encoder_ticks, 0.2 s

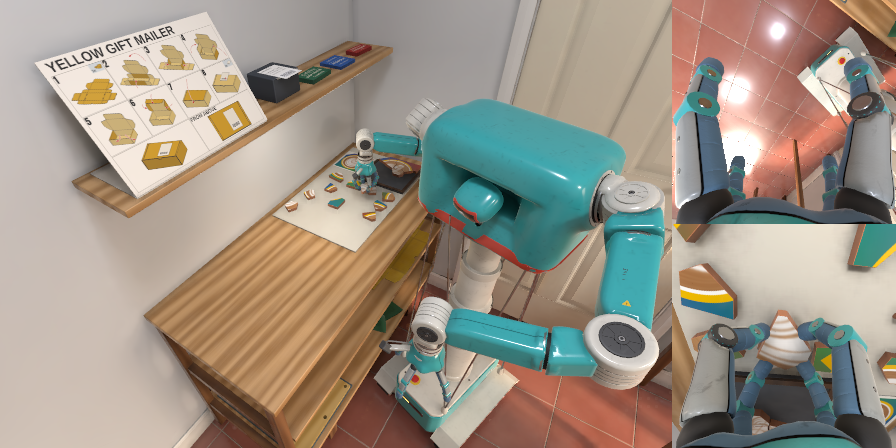R joints -47 15 51 124 45 -101 72, -11 -560 883, -2 0 -100, -40 -92 1, 39, tips 0 -26 123, 26 0 123, 0 27 123, -25 0 122. L joints 71 38 -78 92 -101 79 -23, 462 139 952, 0 0 -100, 0 -100 0, 126, tips 0 73 123, 73 0 123, 0 -73 123, -73 0 123. Torso joints 557. Base. Camera 851 364 1797, -45 -60 -66, -77 63 -5
1516,2215,2624,3455,2564,900,2872,39,0,-26,123,26,0,123,0,27,123,-25,0,122,2856,2485,1163,3090,897,2951,1790,126,0,73,123,73,0,123,0,-73,123,-73,0,123,557,0,0,2048

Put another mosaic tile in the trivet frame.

1447,2247,2632,3405,2616,950,2629,24,0,-14,118,9,0,116,0,11,117,-11,0,116,2855,2485,1163,3089,896,2951,1790,126,0,73,123,73,0,123,0,-73,123,-73,0,123,558,0,0,2048
